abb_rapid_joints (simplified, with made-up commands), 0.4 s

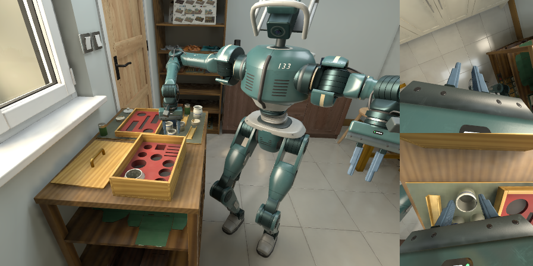R joints 80 92 -102 129 -103 73 -7, 289 -375 50, 0 0 -100, 72 -70 -1, 56. L joints 113 90 -97 126 -93 86 -144, 387 378 232, 34 0 -94, -1 -100 -1, 26. Torso joints 340. Base. Camera 970 324 578, -69 -53 -49, -61 79 1
T_ROB_R: MoveAbsJ [80.0,92.5,-101.8,129.2,-103.5,73.1,-7.1], v10, fine, tool0;
T_ROB_R: g_MoveTo 55.7;
T_ROB_L: MoveAbsJ [112.6,89.6,-97.4,126.0,-93.0,86.3,-144.0], v10, fine, tool0;
T_ROB_L: g_MoveTo 26.4;
Set_torso [339.8];
Set_base [0.0,0.0,0.0];

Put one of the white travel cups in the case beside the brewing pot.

T_ROB_R: MoveAbsJ [80.0,92.3,-101.7,129.5,-104.1,73.3,-6.6], v10, fine, tool0;
T_ROB_R: g_MoveTo 34.0;
Set_base [-0.2,-0.1,0.0];
